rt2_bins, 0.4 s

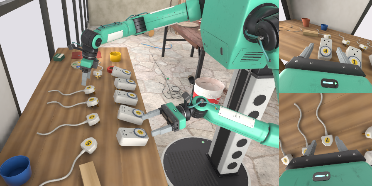R 717 -109 88, 19 -4 -98, -22 -98 0, 67. L 473 257 82, 97 19 -17, 20 -98 2, 82. Base. Camera 633 829 572, -17 -84 -52, -98 17 5

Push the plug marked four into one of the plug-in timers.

0 128 128 128 128 128 128 100 126 124 122 128 134 130 65 128 128 128
